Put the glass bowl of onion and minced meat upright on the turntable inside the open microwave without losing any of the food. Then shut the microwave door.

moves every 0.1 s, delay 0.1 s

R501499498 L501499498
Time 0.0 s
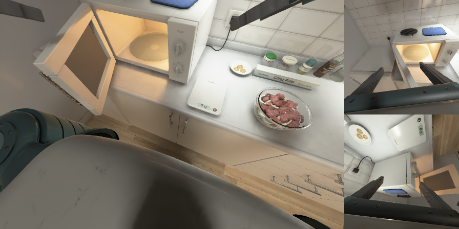C561 R555541348454566559418494443128e642552278 L406533339517553583598501479128e340554250

R506502498501499499500
R513505496502498496500
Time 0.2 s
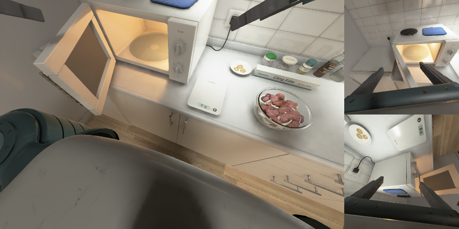C561 R555541348454566559418494443128e642552278 L406533339517553583598501479128e340554250

R526512494504497493500
R540518492506495489500
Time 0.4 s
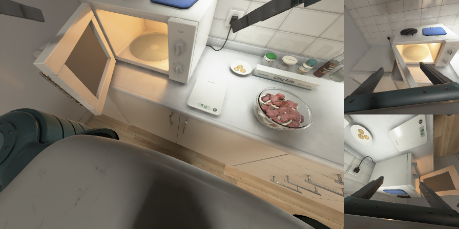C561 R557542347455567559419497442128e643552277 L406533339517553583598501479128e340554250

R552524489507494485500
R561528487509492482500
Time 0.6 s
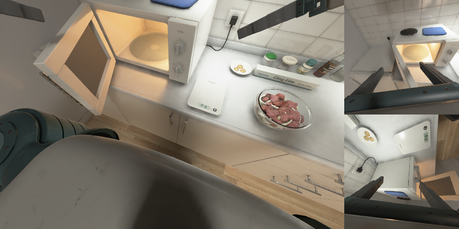C561 R563545346457567560421504439128e646554273 L406533339517553583598501479128e340554250

R565531486509492480500
R567532485510491479460 L500499499
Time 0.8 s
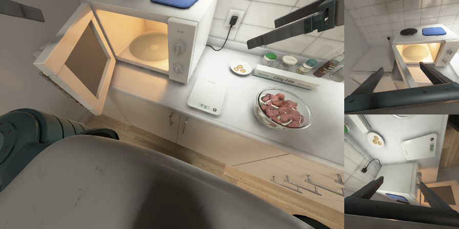C561 R575551344462569562425517436128e652558262 L406533339517553583598501479128e340554250

R567531483510491479460
R567531481510491479460
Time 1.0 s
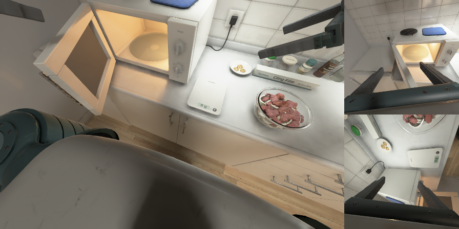C561 R586556342467569564431529434088e656561252 L406533339517553583598501479128e340554251

R566531479510491479464
R565531478510491478500
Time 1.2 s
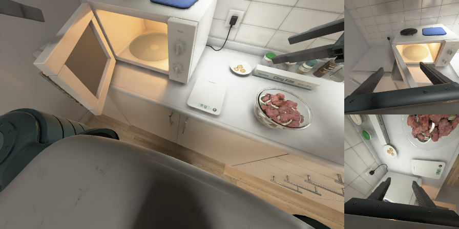C561 R596561339472569567438540432052e659564241 L406533339517553583598501479128e340554251

R563531476510491478500
R560529473510491478500
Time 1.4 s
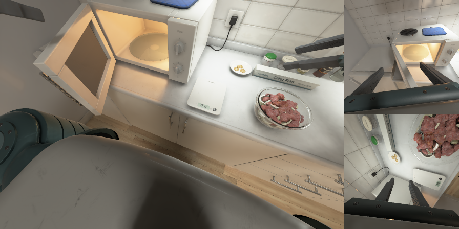C561 R604565336475569568445548432052e661565236 L406532339517553583598501479128e340554251

R556528470511491478500
R551526468511491478500
